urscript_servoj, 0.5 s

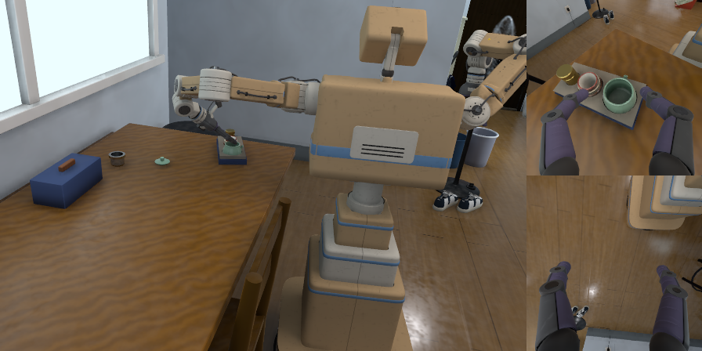R joints 155 42 -139 106 -84 43 45, 336 -381 193, -10 0 -100, 0 100 0, 126, tips 0 -74 146, 0 74 147. L joints 76 134 -90 105 -50 57 113, 163 517 98, 53 -57 -62, -78 -62 -9, 77, tips 0 47 146, 0 -47 146. Torso joints 358. Base. Camera -1412 269 698, 90 6 -43, 10 -99 7
servoj([2.7112, 0.7389, -2.4194, 1.8437, -1.4643, 0.7530, 0.7855]) # right
rq_move(0) # right
set_thumb([0.000, -0.074, 0.146]) # right
set_index([0.000, 0.074, 0.147]) # right
servoj([1.3200, 2.3327, -1.5766, 1.8384, -0.8733, 0.9931, 1.9671]) # left
rq_move(98) # left
set_thumb([0.000, 0.047, 0.146]) # left
set_index([0.000, -0.047, 0.146]) # left
set_torso([0.358])
set_base([0.000, 0.000, 0.0000])

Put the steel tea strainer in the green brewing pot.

servoj([0.9076, 2.3225, -1.3970, 1.6480, -0.7988, 1.0808, 1.3534]) # left
rq_move(96) # left
set_thumb([0.000, 0.048, 0.146]) # left
set_index([0.000, -0.048, 0.146]) # left
set_base([0.000, 0.000, -0.0001])
